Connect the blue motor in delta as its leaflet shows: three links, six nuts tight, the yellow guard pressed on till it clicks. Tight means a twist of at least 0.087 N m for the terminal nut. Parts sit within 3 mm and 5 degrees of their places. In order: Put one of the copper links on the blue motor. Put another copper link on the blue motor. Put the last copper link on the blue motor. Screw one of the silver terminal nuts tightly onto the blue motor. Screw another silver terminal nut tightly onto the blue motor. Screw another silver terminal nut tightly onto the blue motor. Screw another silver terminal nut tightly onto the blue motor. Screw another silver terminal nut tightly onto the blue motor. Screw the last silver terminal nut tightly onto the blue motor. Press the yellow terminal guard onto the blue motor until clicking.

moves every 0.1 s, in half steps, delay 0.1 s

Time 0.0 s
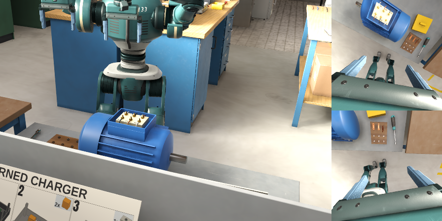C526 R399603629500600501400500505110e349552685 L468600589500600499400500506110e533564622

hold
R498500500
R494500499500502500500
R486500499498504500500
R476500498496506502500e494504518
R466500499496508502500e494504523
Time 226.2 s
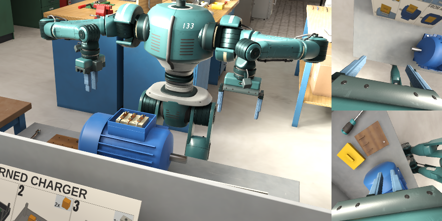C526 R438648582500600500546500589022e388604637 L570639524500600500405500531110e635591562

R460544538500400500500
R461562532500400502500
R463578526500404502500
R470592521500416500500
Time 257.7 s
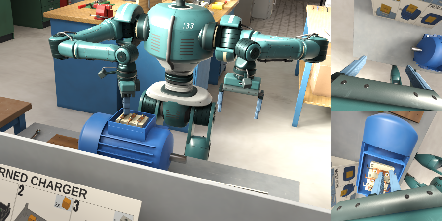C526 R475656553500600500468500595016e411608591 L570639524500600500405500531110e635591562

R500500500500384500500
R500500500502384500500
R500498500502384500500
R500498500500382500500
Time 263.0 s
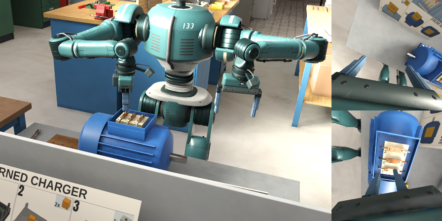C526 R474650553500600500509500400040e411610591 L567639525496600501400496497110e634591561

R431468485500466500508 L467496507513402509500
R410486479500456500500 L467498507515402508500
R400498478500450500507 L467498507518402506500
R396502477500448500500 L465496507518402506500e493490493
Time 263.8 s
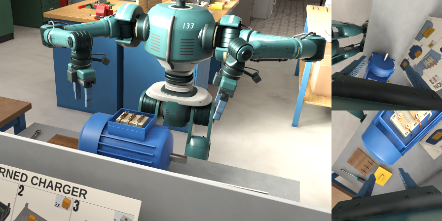C526 R433644543500600501572500430071e398602608 L551638528477597508502508400110e631589557

R396502477498448500507 L467496507530406503500
R396504477498448502500 L467498507532406501500
R398512478500448502505 L467498507532406501500
R406530478500450502500 L467496507534406501500e492490495
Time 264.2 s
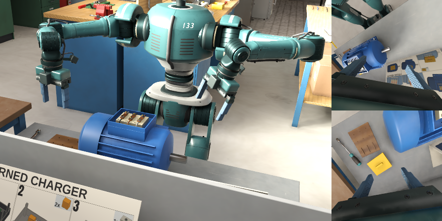C526 R414645539500600501591500458083e396602611 L545637529470595510558527423110e629588556

R418552480498456502500 L469496507538408500500
R437576486498468502500 L469496507540410498500
R461592490500478502500 L467498507542410498500
R482604494 L467496505542410498500
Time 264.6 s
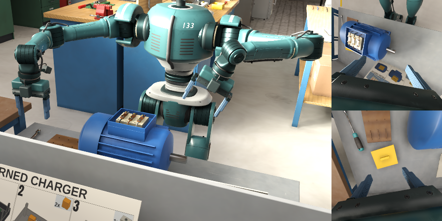C526 R397658535500600500599500485084e396605610 L538636531462591513591540487110e627587554

R494606497498496500500 L467496505544412498500e492490495
R500606500 L467496507549414497500e487486493
R502602500 L467496507551414495500
R502592498 L469496505551416495500
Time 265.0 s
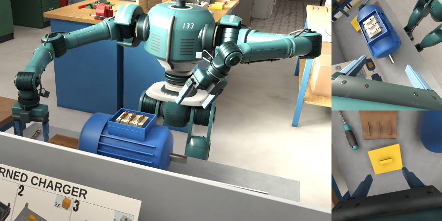C526 R396681535501600500599499489084e398614609 L530635532453587516576530558110e625585553

R500576500500500502500 L471496505549422495500
R500554500 L476496504539440496500
R500536500 L484498502528460497500
R500518500 L494500503514480499500
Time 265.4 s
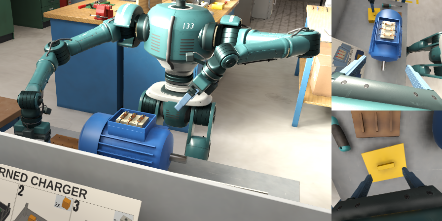C526 R396696535500600500599500488084e401621607 L525635533447583517536503593110e623583551

L498500502504494500500
hold
L500500500500500500500
L500500500
hold
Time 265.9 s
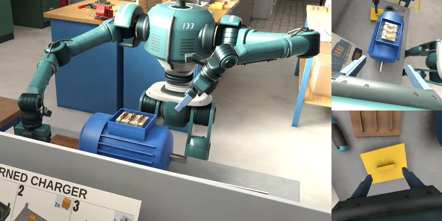C526 R396697535500600500599500488084e402622607 L524635533446583518531499595110e623583551

R500500500
R500508500
R500516502
R498530504502498498500
R498538504502498498495
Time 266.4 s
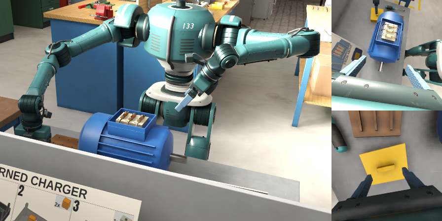C526 R396699535500600500599500489084e402622607 L524635533446583518531499595110e623583551

R500538502
R500532502500500500491
R500524500
R500518500
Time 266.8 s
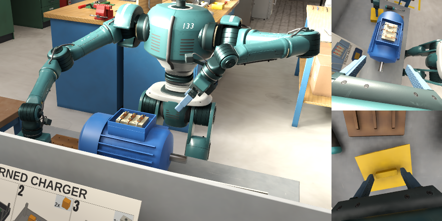C526 R396707536501600501599499489074e405626605 L524635533446583518531499595110e623583551

R500510500
hold
R500500500
R500500500500500500460
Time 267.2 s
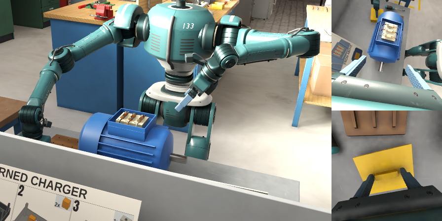C526 R396709536501600501599499489074e406627605 L524635533446583518531499595110e623583551

R500500500500500500460
R500500500500500500460
R500500500500500500460
R500500500500500500490
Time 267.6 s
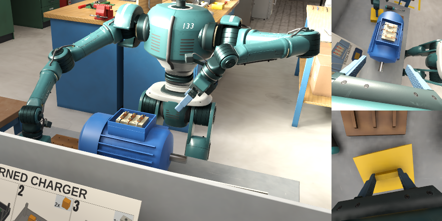C526 R396709536501600501599500489060e406627605 L524635533446583518531499595110e623583551

R500500500500500500490
R500500500500500500490
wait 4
R502488502
R502470504
R501446506
R503424510
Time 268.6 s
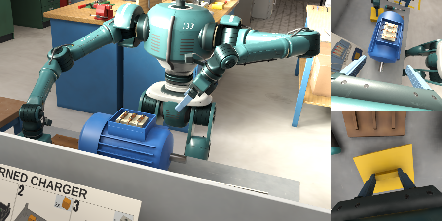C526 R396706536500600501599500489060e404626606 L524635533446583518531499595110e623583551

R505410515500502500500
R506404519
R508400523502504500500
R509398527500506500500
